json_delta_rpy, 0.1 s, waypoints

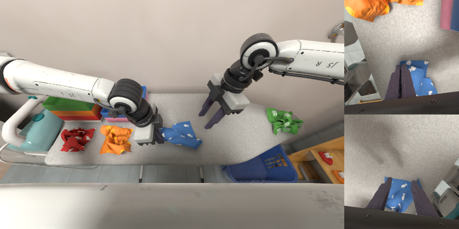R 383 -130 964, -5 21 -98, -97 -26 -1, 49. L 326 48 902, 1 -21 -98, 100 0 0, 3. Base. Head 0 55. Camera 142 0 1343, 57 0 -82, 0 -100 0

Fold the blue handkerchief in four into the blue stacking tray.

{"right": {"position": {"x": -1.0, "y": 5.4, "z": -2.0}, "rotation": {"roll": 0.0, "pitch": 0.0, "yaw": -0.1}}, "left": {"position": {"x": 0.9, "y": -0.1, "z": -0.4}, "rotation": {"roll": 0.0, "pitch": 0.5, "yaw": -0.5}, "grip": 0.00}, "base": {"forward": -0.1, "left": 0.1, "turn_left": 0.0}, "head": {"pan": -0.1, "tilt": -0.1}}
